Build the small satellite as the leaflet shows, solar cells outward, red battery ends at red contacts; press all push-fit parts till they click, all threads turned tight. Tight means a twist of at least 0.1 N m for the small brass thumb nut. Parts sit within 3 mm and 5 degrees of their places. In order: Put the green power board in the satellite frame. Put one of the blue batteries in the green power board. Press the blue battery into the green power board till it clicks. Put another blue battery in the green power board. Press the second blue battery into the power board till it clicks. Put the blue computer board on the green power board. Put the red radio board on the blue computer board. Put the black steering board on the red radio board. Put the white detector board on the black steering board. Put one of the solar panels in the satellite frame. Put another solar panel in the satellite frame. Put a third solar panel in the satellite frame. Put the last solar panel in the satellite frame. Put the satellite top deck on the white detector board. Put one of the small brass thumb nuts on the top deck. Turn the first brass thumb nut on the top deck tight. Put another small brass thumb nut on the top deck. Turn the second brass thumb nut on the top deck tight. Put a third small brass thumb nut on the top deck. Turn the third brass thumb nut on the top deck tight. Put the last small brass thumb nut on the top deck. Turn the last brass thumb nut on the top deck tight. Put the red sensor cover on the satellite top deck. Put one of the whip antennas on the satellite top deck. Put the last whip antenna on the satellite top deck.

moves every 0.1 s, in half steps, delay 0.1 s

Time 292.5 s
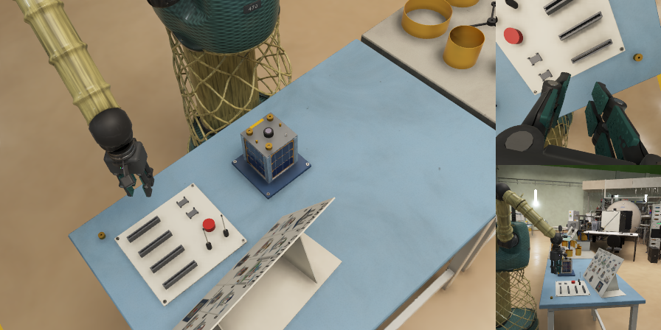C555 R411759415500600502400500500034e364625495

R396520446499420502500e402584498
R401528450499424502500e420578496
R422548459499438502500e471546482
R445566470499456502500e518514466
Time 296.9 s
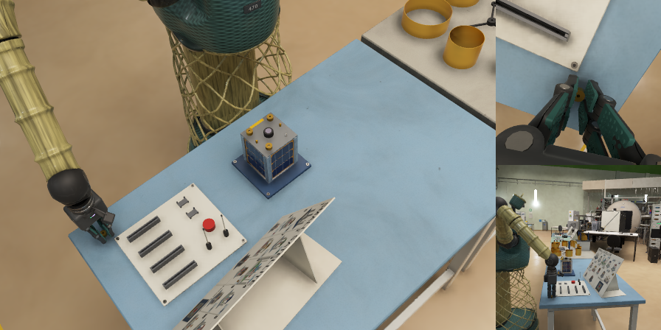C555 R382788401500600501432501427013e351648482

R503454502500498500500
R514424507500490500500e496466534
R529408515502480501500e495462540
R558412525500462500500e496466538
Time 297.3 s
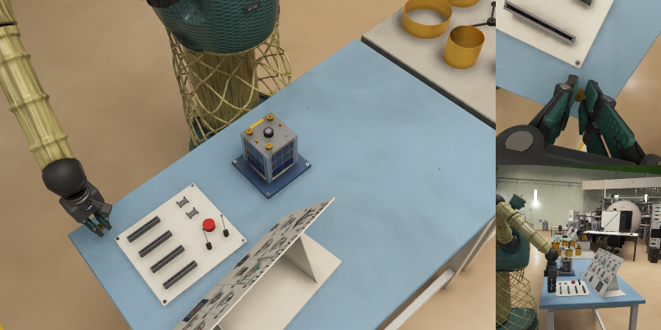C555 R384776401500600501436501424013e350644487

R584428533500442500500e495478528
R601448540502428501500e497490515
R606464541502424501500e497500501
R607474542501422498500e499506494
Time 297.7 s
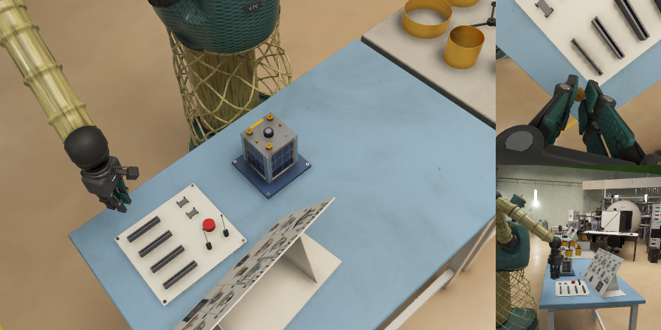C555 R405761410499600501482500402013e350638493

R607474542502422497500e502508489
R609472543501422498500e507508486
R610470544501422498500e512508479
R610472544501422498500e519508476
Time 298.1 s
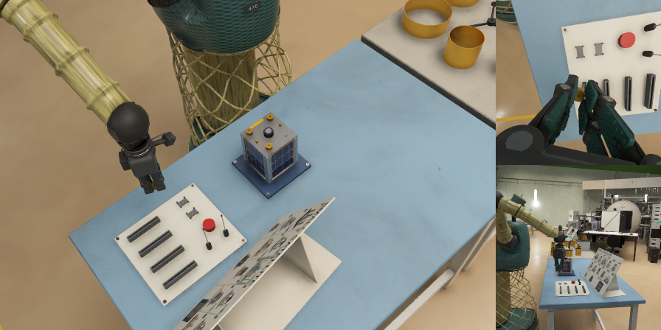C555 R428756419499600501540501408013e353638490

R609472543501422498500e524506473
R609472543501422498500
R609472543502422497500
R610474544502422497500
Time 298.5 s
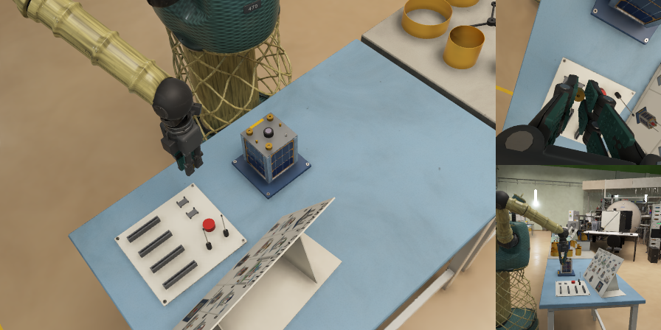C555 R449750427498600501580502440013e358638486

R610472544501422498500e547502467
R609472543501422498500
R609472543502422497500
R609472543502422497500
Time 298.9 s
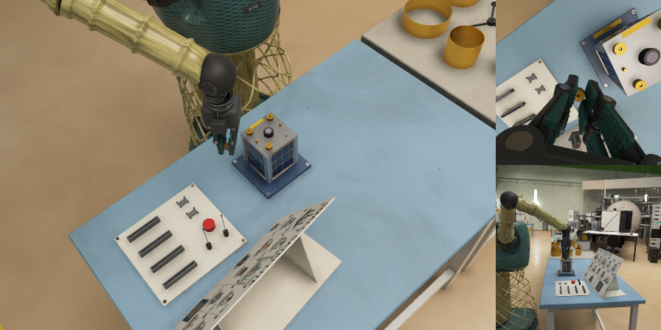C555 R472744436498600500600502494013e369637479

R610472541501422498500
R607474542501424498500e567504466
R601482540502428497500
R581512531502442497500
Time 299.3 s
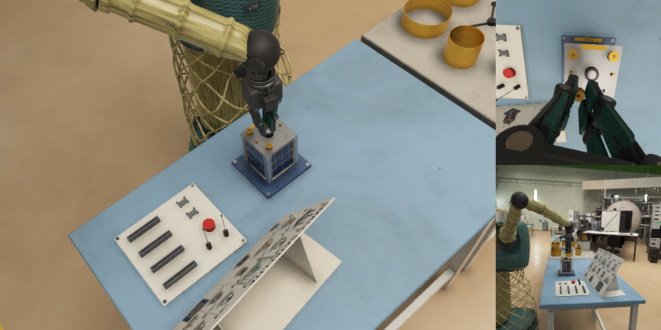C555 R497738446499600501583501555013e388637471

R559542521501458498500
R533552513501478498500
R514542505499492497500
R502524501
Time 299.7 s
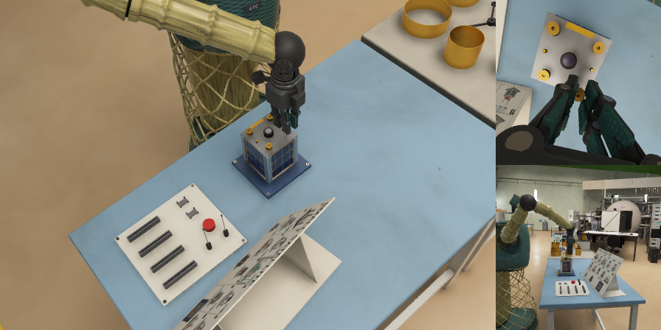C555 R505747449499600501571500571013e397640466

hold
hold
hold
hold
hold
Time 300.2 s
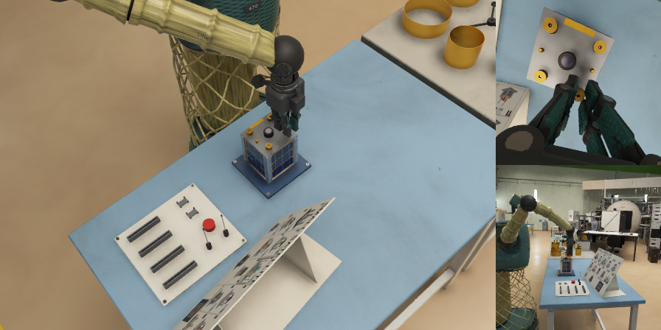C555 R505748449500600501571500571013e397640465

R498502499
hold
hold
hold
R500500500
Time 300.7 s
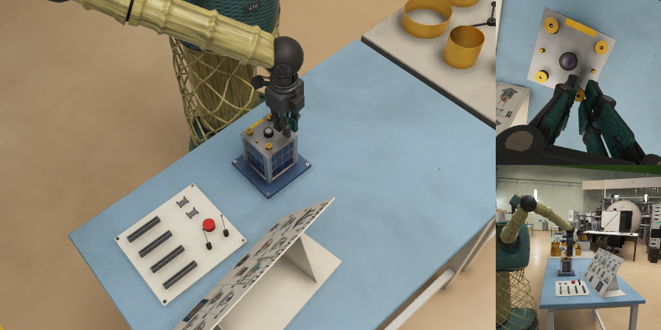C555 R505748449500600501571500571013e397640465

R501502498500498500500
R499504497
R501508498500498500500
R500510500
R502512501
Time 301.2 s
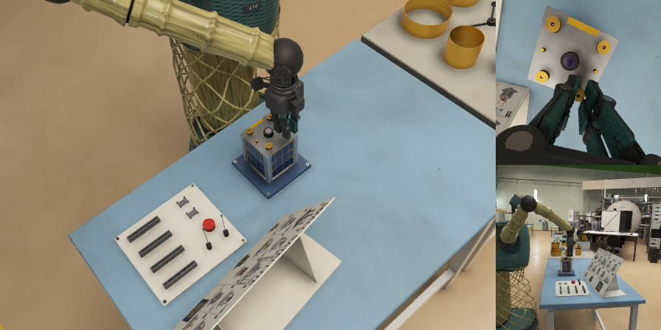C555 R505749449500600501570500571013e397641465

R502510501
R500510500
R499510502
R499508502
